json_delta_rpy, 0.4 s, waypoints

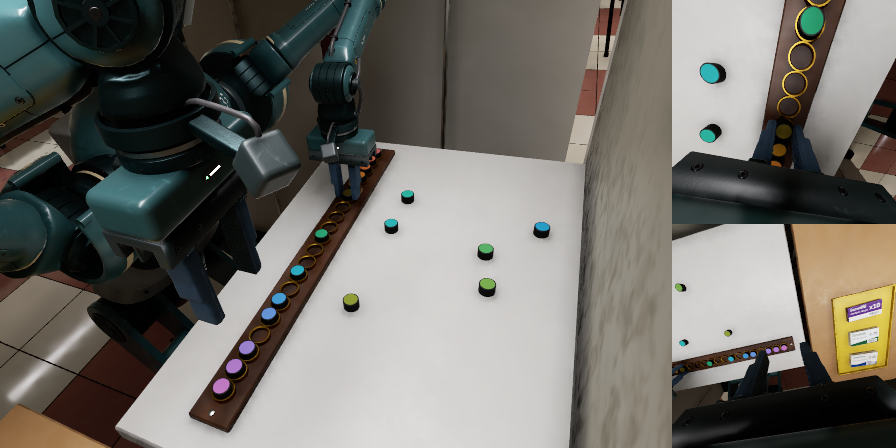R 400 -311 280, 0 0 -100, 0 -100 0, 44. L 287 134 33, 0 0 -100, -100 0 0, 22. Base. Camera 607 -492 532, -38 67 -63, 91 40 -12

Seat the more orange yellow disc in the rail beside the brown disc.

{"right": {"position": {"x": 0.4, "y": -0.2, "z": 0.4}, "rotation": {"roll": 0.0, "pitch": 0.0, "yaw": -0.1}}, "left": {"position": {"x": 0.0, "y": 0.0, "z": -0.2}, "rotation": {"roll": -0.6, "pitch": 0.1, "yaw": 0.0}, "grip": 0.31}, "base": {"forward": -0.5, "left": 0.0, "turn_left": 0.0}}
